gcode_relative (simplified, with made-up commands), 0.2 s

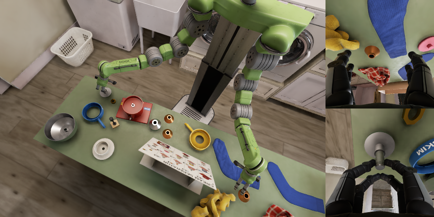R 604 -592 85, 23 -35 -91, 84 54 0, 16, tips 18 -15 146, 18 17 146, -18 7 143, -18 -4 143. L 510 542 113, 6 38 -92, -99 17 0, 126, tips 18 74 147, 18 -74 147, -18 -74 147, -18 74 147. Base. Camera 837 148 1080, -35 -25 -90, -63 78 3

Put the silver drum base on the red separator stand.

T1 G91 G1 X-1.0 Y15.7 Z27.7 A0.0 B0.1 C3.1 S0.8
